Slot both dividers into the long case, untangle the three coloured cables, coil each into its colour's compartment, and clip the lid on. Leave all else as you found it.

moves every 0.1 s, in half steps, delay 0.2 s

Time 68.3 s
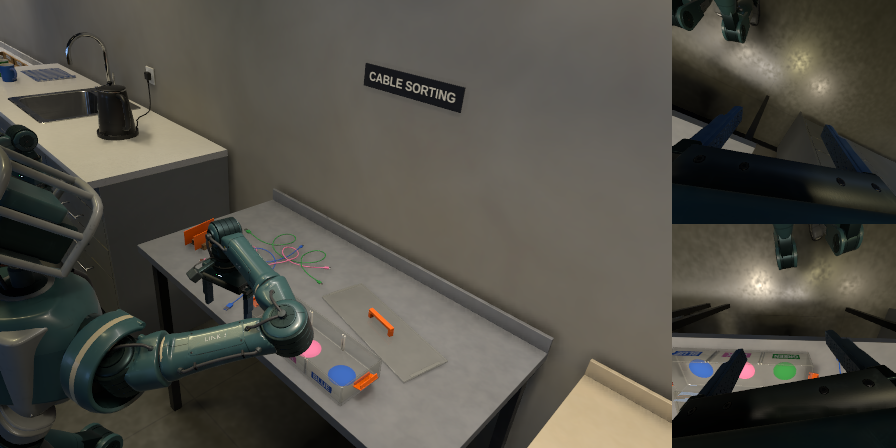C528 R448694489500600500414500551110e489650427 L301674566501600500414501550110e255632506

hold
R500496500 L500496500
R500484500e500484500 L500484500e500484500
R500468500e500466500 L500468500e500468500
R500454500e500456500 L500454500e500456500
R500448500e499454501 L500446500e503452500
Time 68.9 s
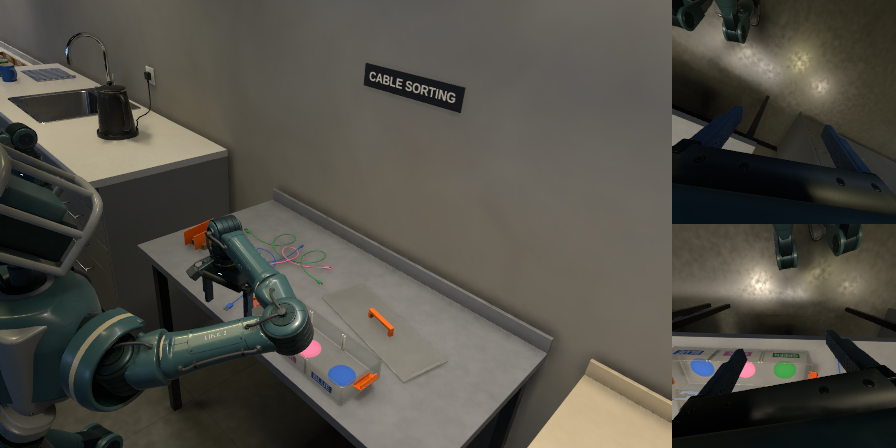C528 R448691489500600500414500551110e489649427 L301672566501600500414501550110e255631506

R500452500e499456501 L500452500e501454499
R500456500e500458500 L500456500e500458500
R500460500e500458500 L500460500e500458500
R500460500e500458500 L500460500e500458500
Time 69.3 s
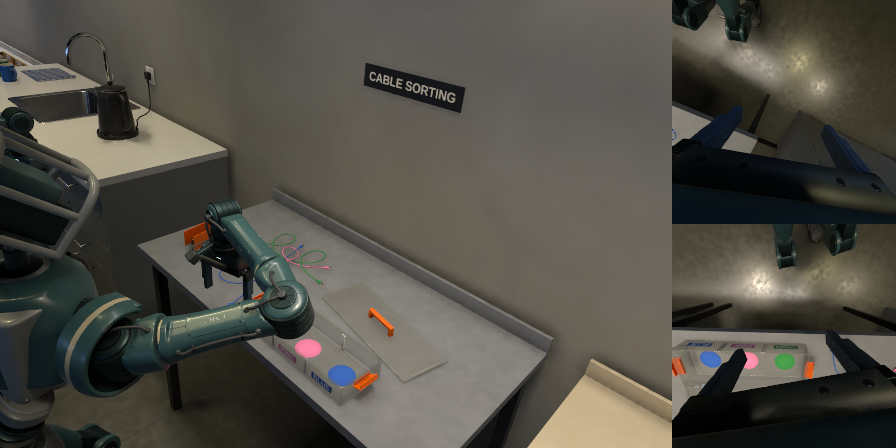C528 R449681489500600500414500551110e489640427 L301661566501600500414500550110e256621506

R500458500e500458500 L500458500e500458500
R500458500e500460500 L500460500e500460500
R500462500e500462500 L500464500e499462501
R500474500e501464499 L500474500e496466502
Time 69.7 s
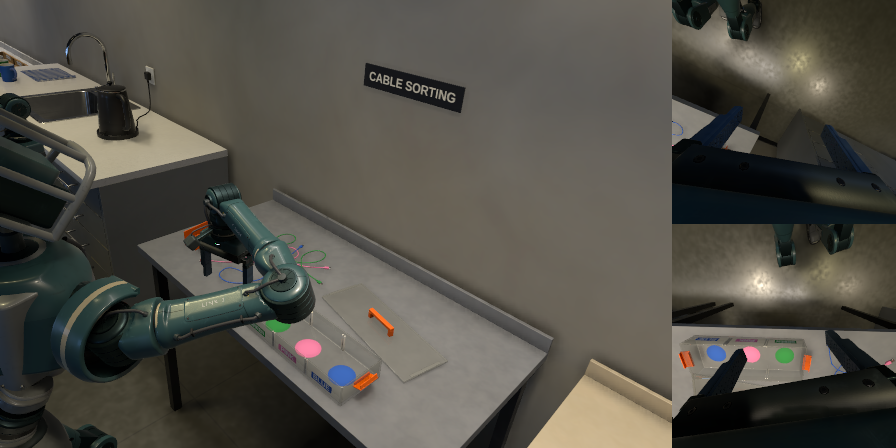C528 R449672489500600500414500551110e489631427 L300652566501600500414501550110e256612506

R500486500 L500486500
hold
hold
hold
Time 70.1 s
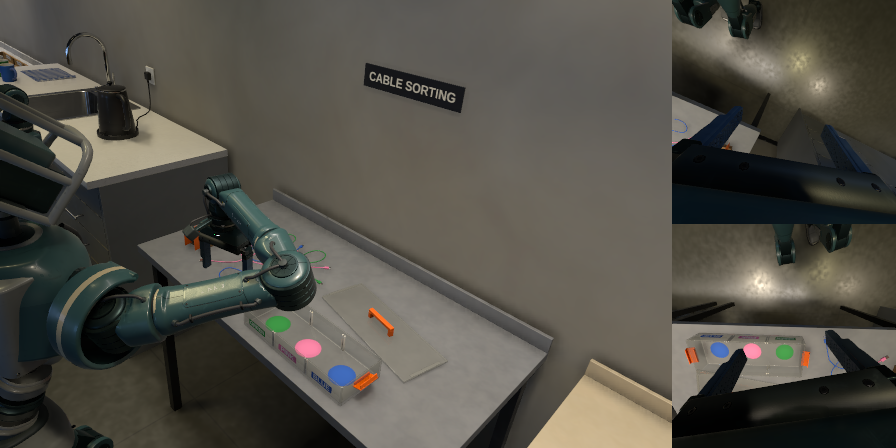C528 R448667488500600500414500551110e489624427 L300648566501600500414501550110e255605506

hold
hold
R500500500 B501498499
B504494496
B508489493
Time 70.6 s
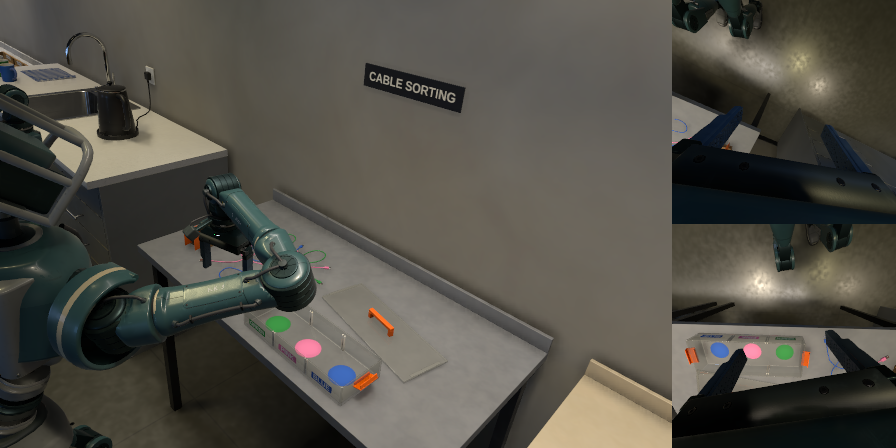C528 R449667489500600500414500551110e489624427 L301648566501600500414501550110e255605506

L503498500 B512484490
B515479488
B517475485
B520471483
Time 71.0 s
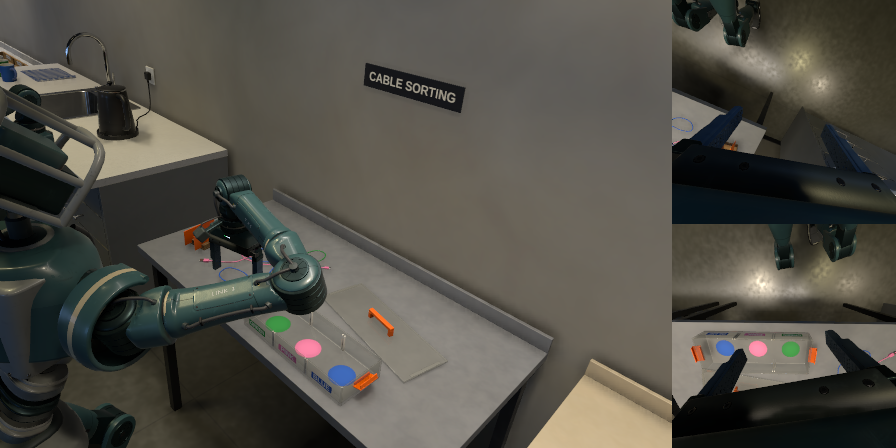C528 R456667487500600500415500553110e494624425 L310648567501600500415501552110e261605509

B522468481
B524465479
B525463478
B525462477
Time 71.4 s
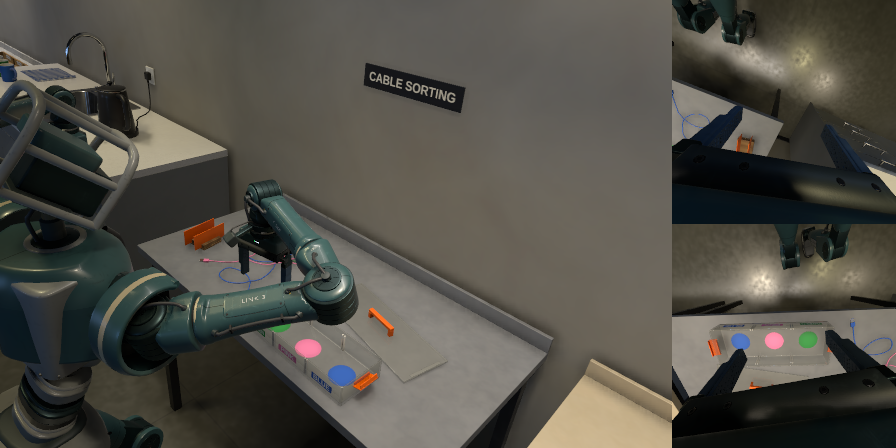C528 R474667483500600499418500557110e507624419 L332648571501600500418501557110e279605514

B526462477
B526462477
B526462477
B525463477
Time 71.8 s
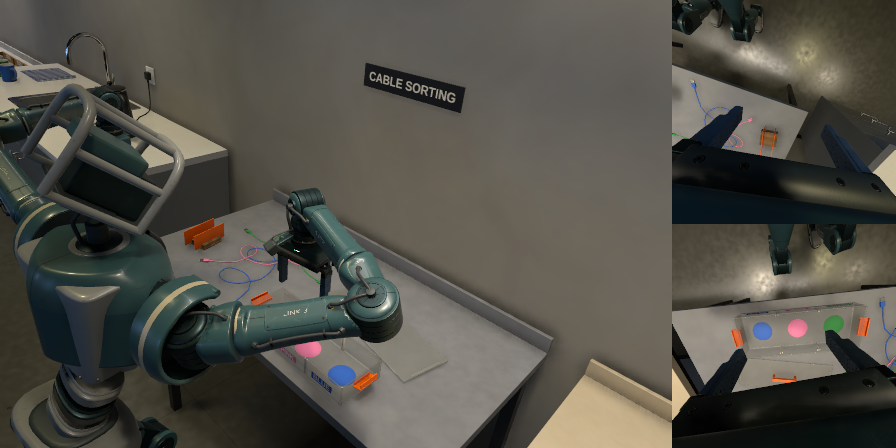C528 R496667476500600500422500563110e525624410 L361647573501600500422501562110e304605520

B524465479
B522468481
B520471483
B518474484
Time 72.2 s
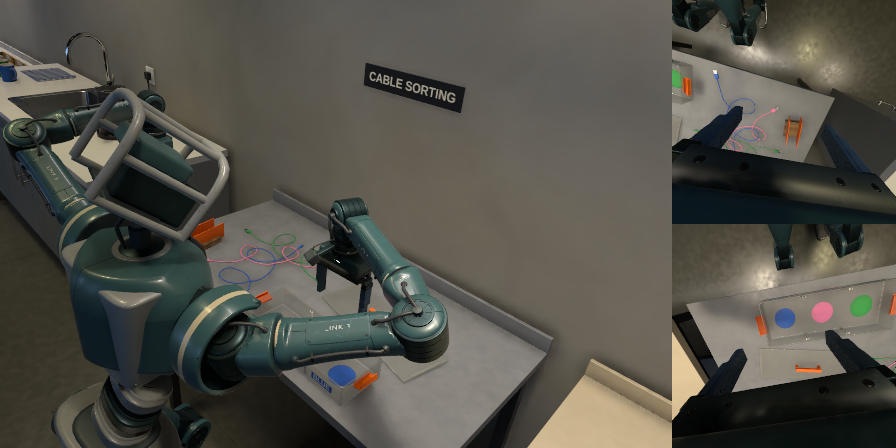C528 R517667468500600500426500568110e542624400 L388647574501600500426500567110e329605525

B515478486
B512483489
B509488492
B505492496
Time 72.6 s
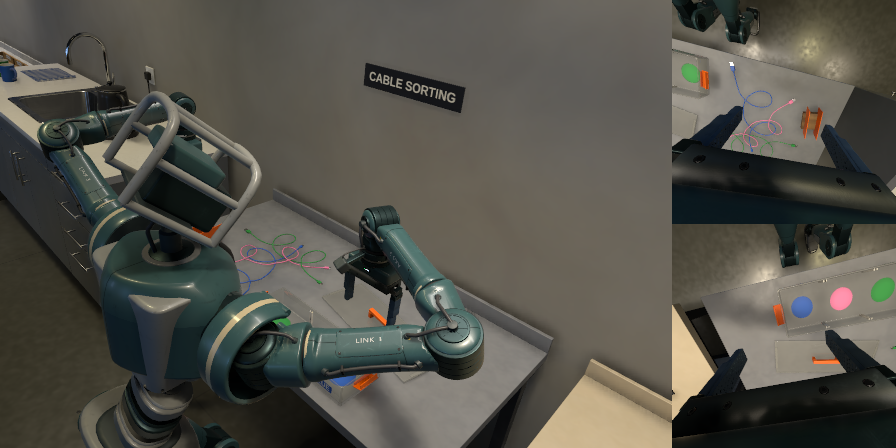C528 R531667462500600500430500571110e554624392 L407647573501600500429500570110e347605527

hold
hold
hold
hold
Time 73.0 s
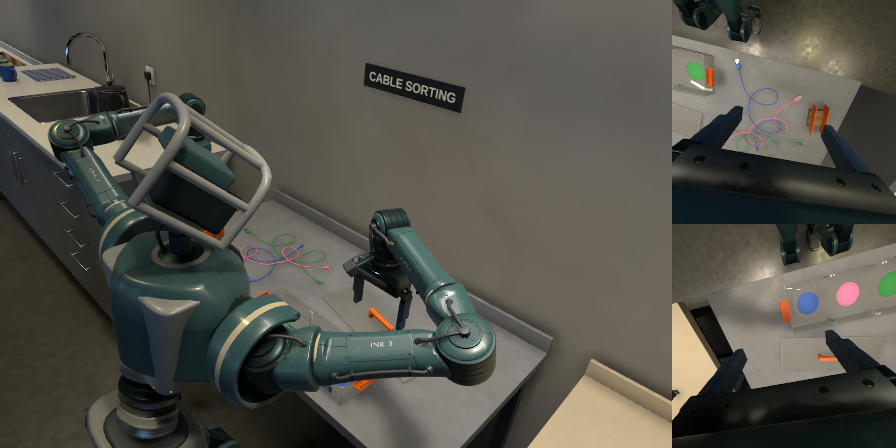C528 R535667460500600500430500572110e557624390 L412647573501600500430500571110e353605527

hold
hold
hold
E503501
E521507
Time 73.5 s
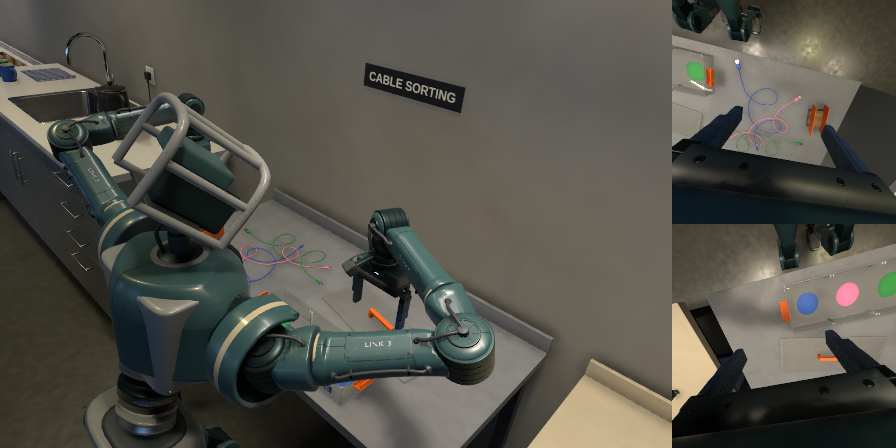C528 R534667460500600500430500572110e557624390 L411648573501600500430501571110e352605527

E549515
E575523
E583526
E567521
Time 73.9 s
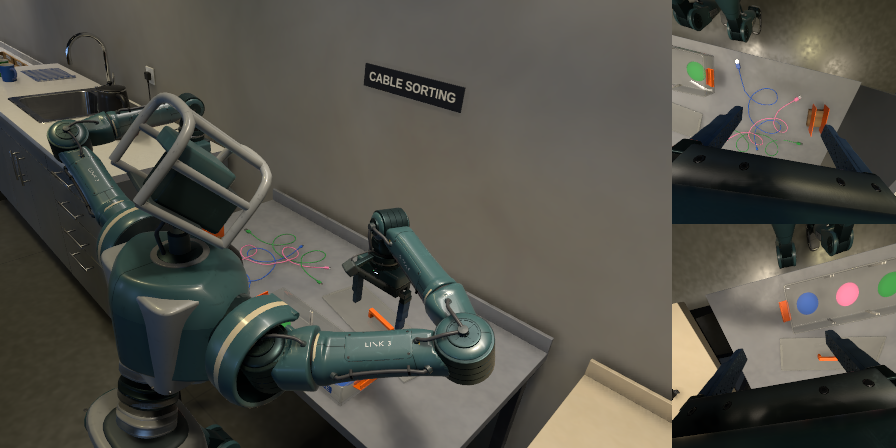C528 R534667460500600500430500572110e557624390 L412648573501600500430501571110e352605527

hold
hold
hold
hold
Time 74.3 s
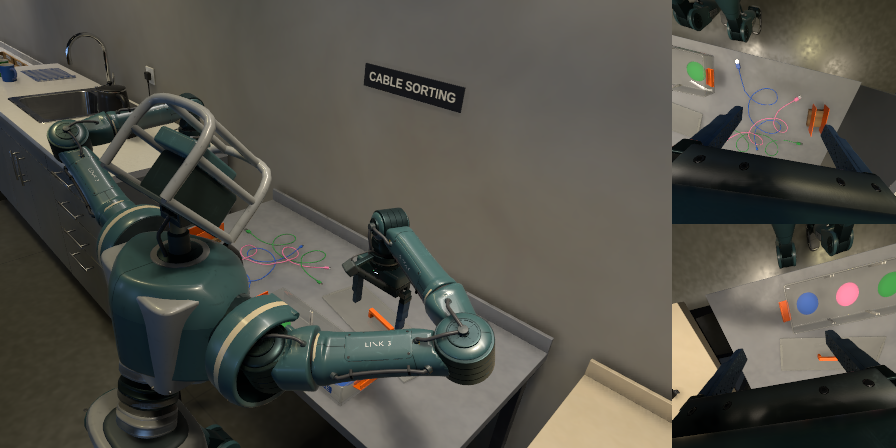C528 R534667460500600500430500572110e557624390 L412648573501600500430501571110e352605527

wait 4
L499502506502500499500
L500506516506500498500
L501510526509500495500
L500512537512502493500
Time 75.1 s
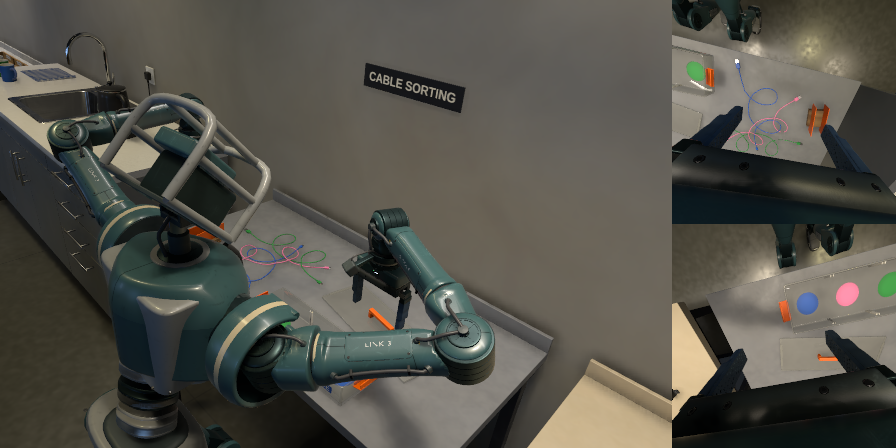C528 R535667460500600500430500572110e557624390 L411648573501600500430500571110e352605527

L499516548516502492500e493516504
L499518558522502492500e493516504
L497520568525504492500e492522506
L497522578529506491500e489528509
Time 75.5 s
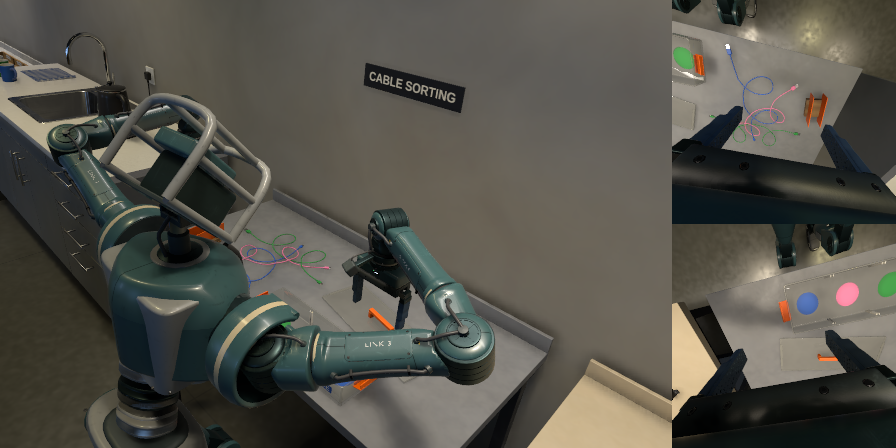C528 R534667460500600500430500572110e557624390 L411650581506599509430497572110e351608528

L497524586532508492500
L495522590536510493500
L496522595540512495500
L498520601546514496500
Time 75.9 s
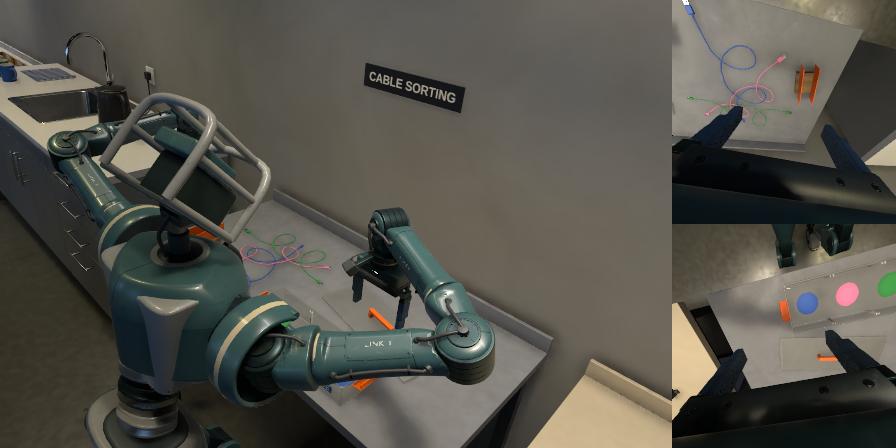C528 R534667460500600500430500572110e557624390 L411655597512595529433487573110e349614530

L502520602548518499500e494548515
L508518600551522502500e496554517
L517514595552528506500e501550517
L526508588556532511500e504550517
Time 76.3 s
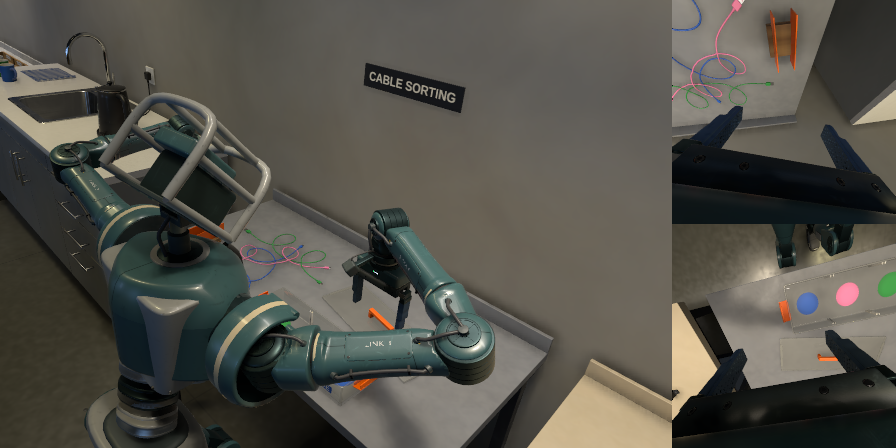C528 R534667460500600500430500572110e557624390 L410659617519582555440466572110e348623533

L537504576560534512500e508550519
L551496564563538516500e510554521
L562490550562540518500
L575480534564542520500
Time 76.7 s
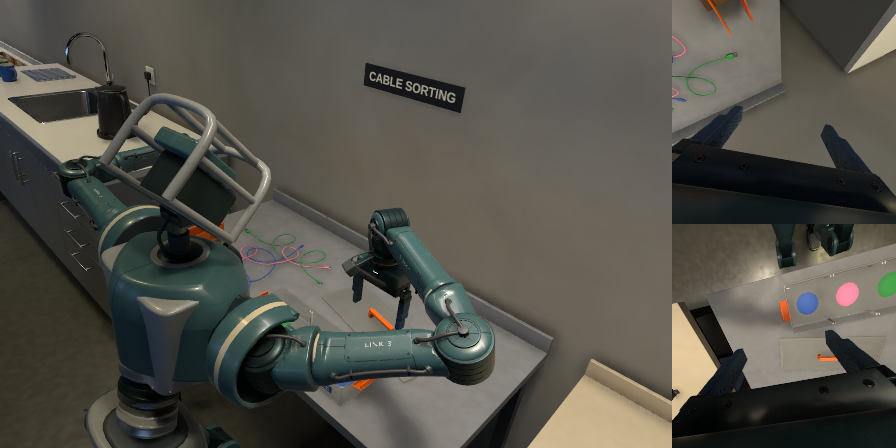C528 R535667460500600500430500572110e557624390 L415662636529556577459435563110e349634537

L581478516564544520500
L584470498562546518500
L582466483561546520500
L579464473559546521500
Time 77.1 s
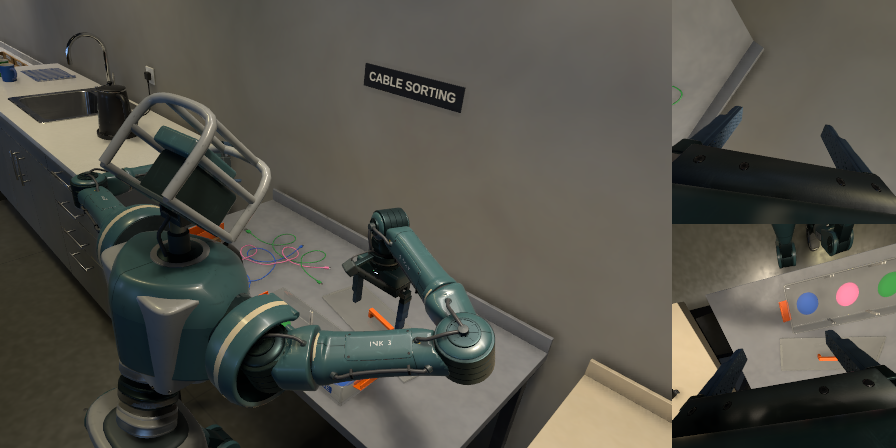C528 R535667460500600500430500572110e557624390 L430658643549524584486407535110e352644542

L571466464555544522500
L565472456550544523500e515514508
L554486452547544526500e515518508
L543506451541542531500e515518508
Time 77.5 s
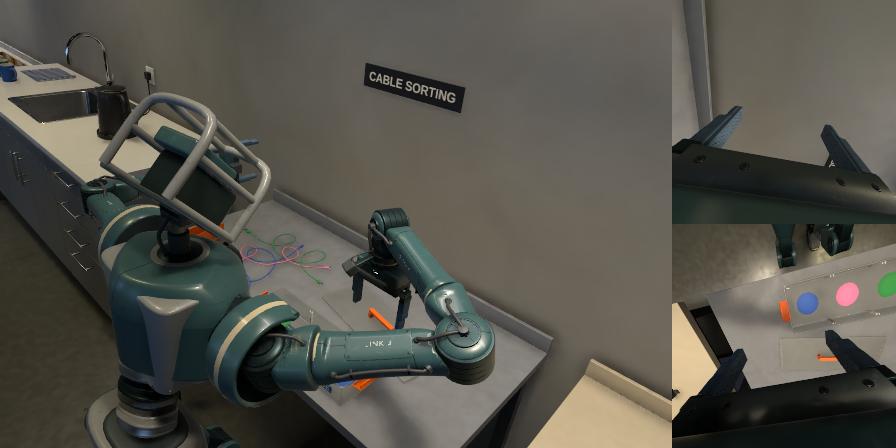C528 R534667460500600499430500572110e557624390 L447652638573501568507400494110e356649544

L534520453537538535500e511510507
L525536455531536540500e511508507
L515550462527534542500e511508507
L503562469522530545500e512512505
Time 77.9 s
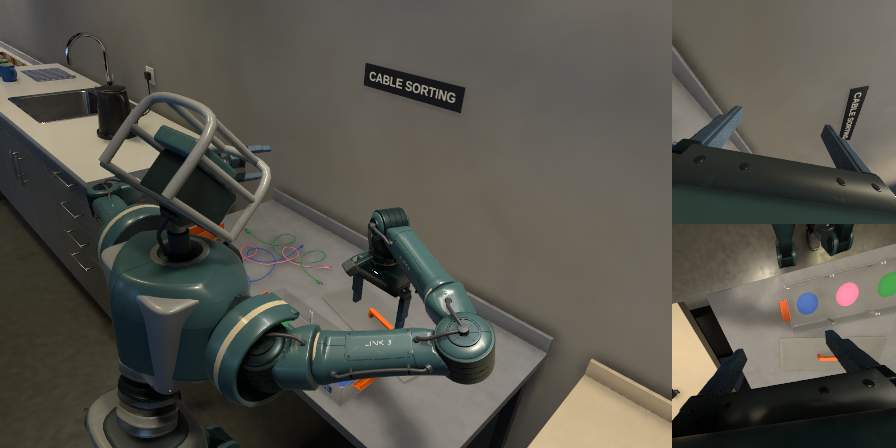C528 R534667460500600500430500572110e557624390 L456652628590502543520410460110e359652546

L491572476517526548500e512512505
L479580484512522552500e512510505
L468582490511518554500e511506507
L459580498508514553500e511502507
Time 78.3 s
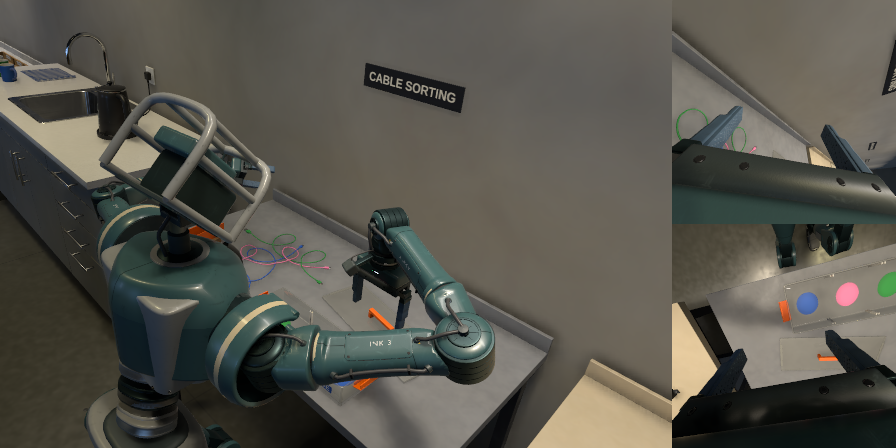C528 R534667460500600500430500572110e557624390 L458665621593527524536428441110e361655547

L449578504505510553500e512508505
L441572508502506553500e512506505
L434566508500502550500e509504505
L431556511500500547500e509504505
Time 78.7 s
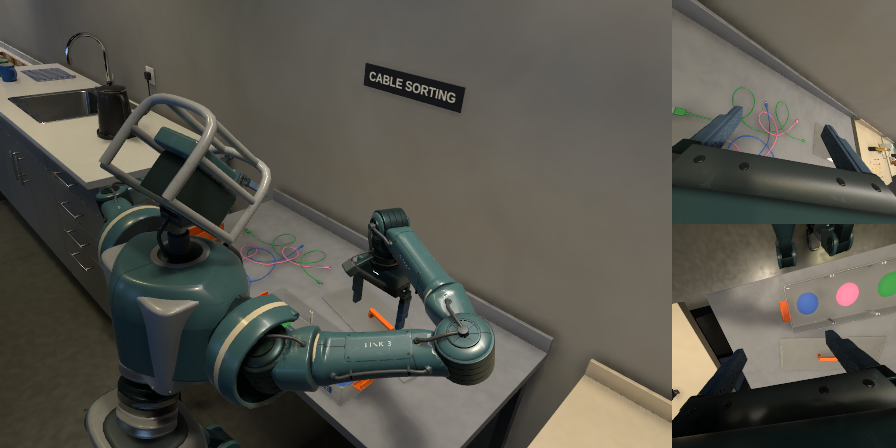C528 R535667460500600500430500572110e557624390 L449681620579559517553449432110e364656548

L431546511499496545500e509504505
L431542511499494543500e509506505
L434534511498494538500e508506504
L438526510497492534500e509504505
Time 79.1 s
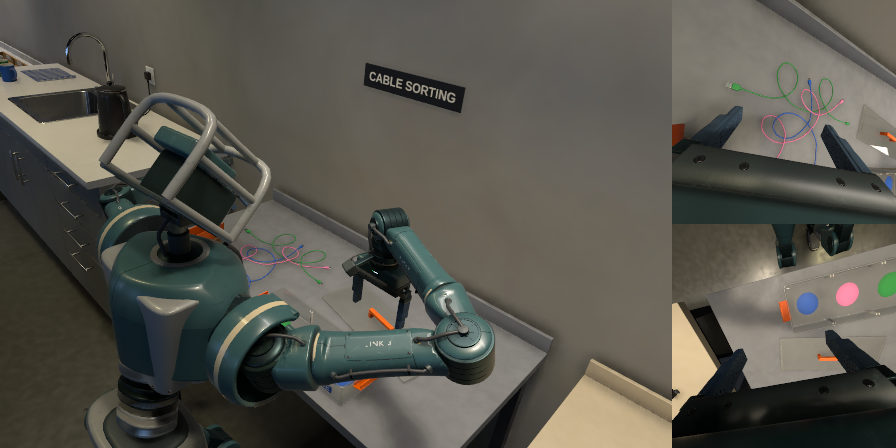C528 R534667460500600500430500572110e557624390 L435694622554583516567470432110e365657549

L444520508497492531500e508502504
L450514505497492528500e507502502
L454510504498492523500e505502503
L461506504498494520500e504502502
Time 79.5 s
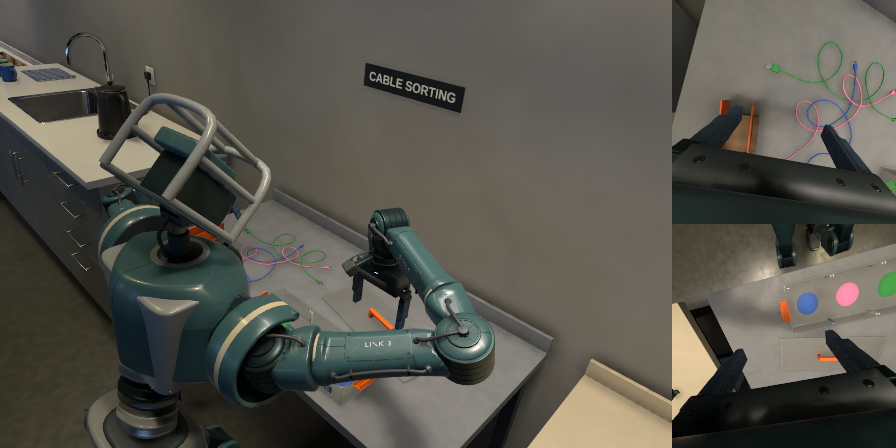C528 R535667460500600500430500572110e557624390 L421700623530594516576487436110e367658550

L470506502498494517500e504502502
L480504501499496511500
L487502500499498506500
L493500501
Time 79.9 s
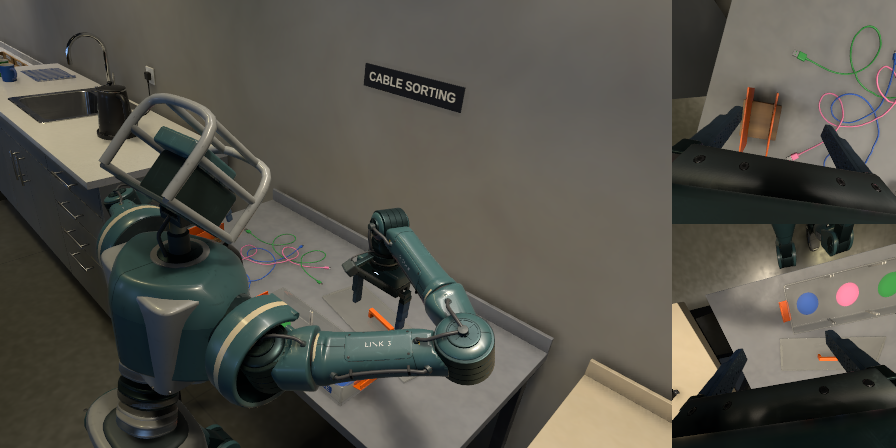C528 R534667460500600500430500572110e557624390 L413701624515598516580498440110e368658550

hold
hold
R500500500500500500460 L500500500500500500460
R502502499500504503460 L500500500500500500460
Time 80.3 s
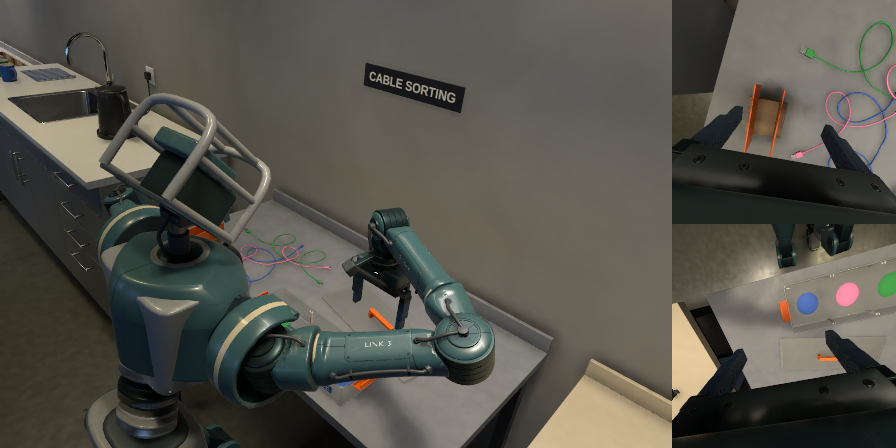C528 R534667460500600500430500572110e557624390 L411701624512598516581500441110e368658550

R503504497499510508460 L500502500498500501460
R507508496500520516460 L496508495495500504460
R509508495501526520460 L489518491491500508460
R510508494501530523460 L480532483485498513460
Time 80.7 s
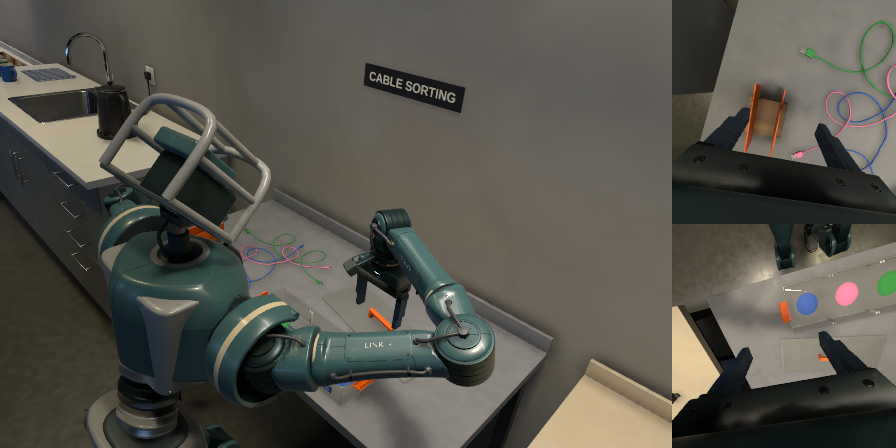C528 R535667460497600499433499574088e557625389 L411702624512598516581500441087e368658551

R510510494501530523460 L476544481479498515460
R512510495499530524500 L479554484482498513460
R512510495501532526500 L487558490489500509467
R512508495501532526500 L492552494494500505500
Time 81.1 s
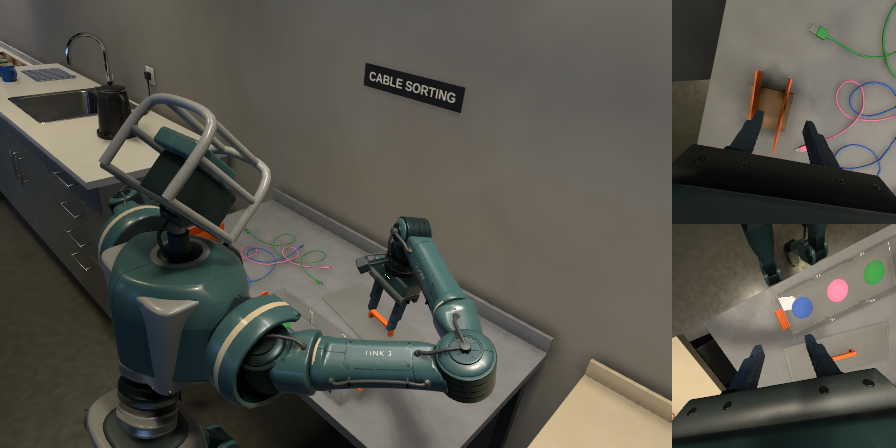C528 R537669458482598502450489586052e557629384 L407708621504600505581500442051e371660552

R512508495502532524500 L497540497498500501467
R510508497501530523500 L500520500
R512508495499532524500
R512508495499530524500
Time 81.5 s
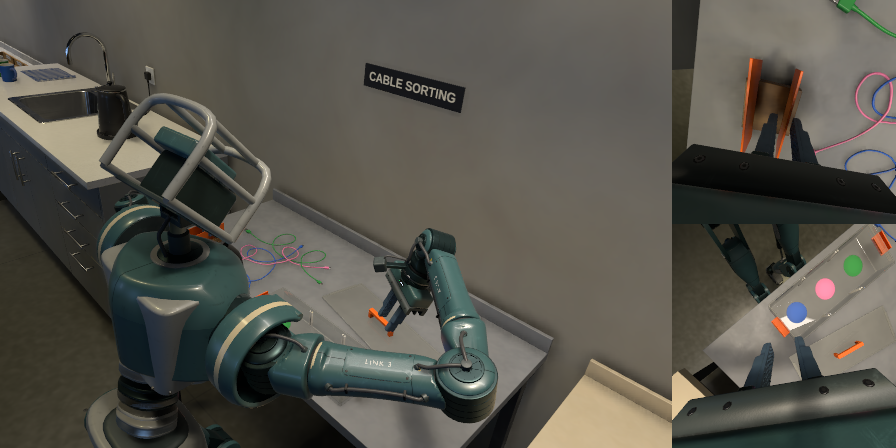C528 R539671458465593509474482595030e557633379 L405718620500600500581500442015e373663552

R513508497502530524500
R513508497502532524500
R515508496499532524500e490508472
R513508497499530524500 L500500500
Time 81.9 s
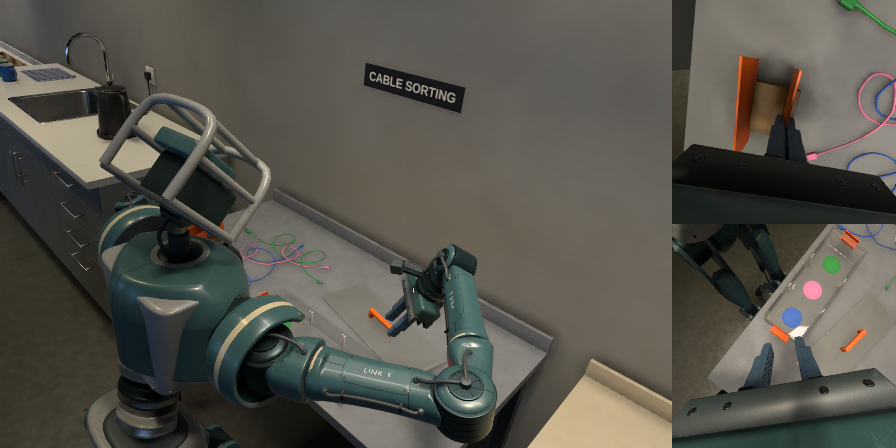C528 R542673457452586518500479598030e555636374 L406719620500600500581500442002e373663552

R514506498501530523500
R516508497501532523500
R516506497502532524500
R516508497501532526500
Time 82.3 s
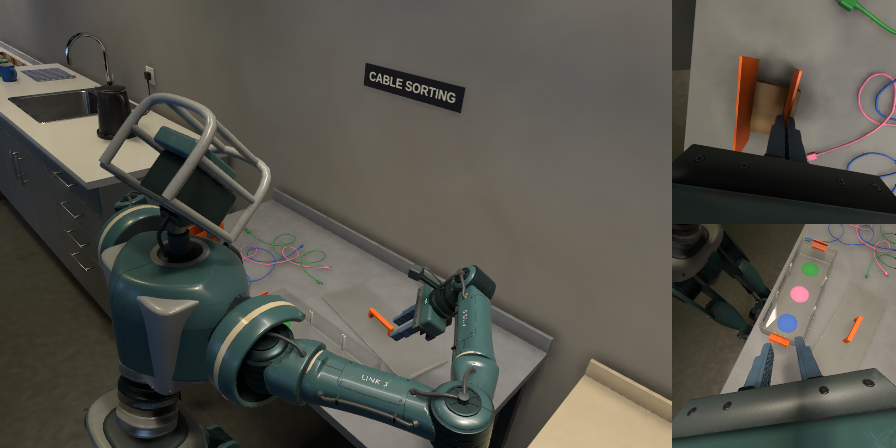C528 R545675456443577530526482595030e553639368 L405719620500600500581500442002e373663552

R516508497499530524500
R517508499499530524500
R517506499502530524500
R516506497501530523500
